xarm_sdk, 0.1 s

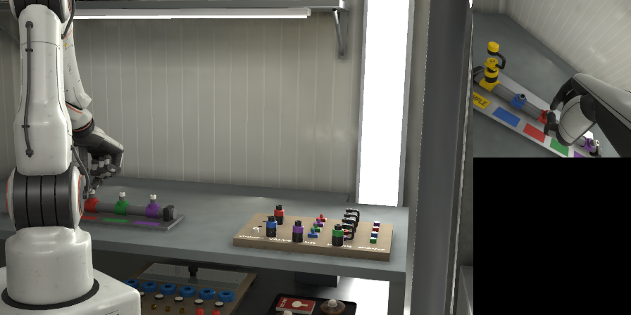R 401 413 68, 0 0 -100, 87 49 -1, 0, tips 24 51 155, 26 80 157, 9 64 89, -15 60 80, -31 59 72. Base. Camera -445 -993 472, 69 70 -19, 71 -70 1
arm.set_servo_cartesian([401.0, 412.8, 68.2, -179.7, 0.0, 119.5])
arm.set_gripper_position(0)
arm.move_thumb(24.1, 51.2, 155.0)
arm.move_index(25.9, 80.0, 157.2)
arm.move_middle(9.4, 64.5, 89.2)
arm.move_ring(-14.5, 60.3, 79.8)
arm.move_little(-31.0, 59.1, 72.5)
base.move(0.0, 0.0, 0.0)

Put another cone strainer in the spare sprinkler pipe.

arm.set_servo_cartesian([400.6, 413.0, 68.4, -179.6, 0.1, 119.5])
arm.set_gripper_position(14)
arm.move_thumb(24.1, 49.2, 155.0)
arm.move_index(25.9, 82.0, 157.2)
arm.move_middle(9.5, 64.5, 89.2)
arm.move_ring(-14.8, 60.4, 79.7)
arm.move_little(-30.3, 58.9, 72.9)
base.move(-0.1, 0.0, 0.0)
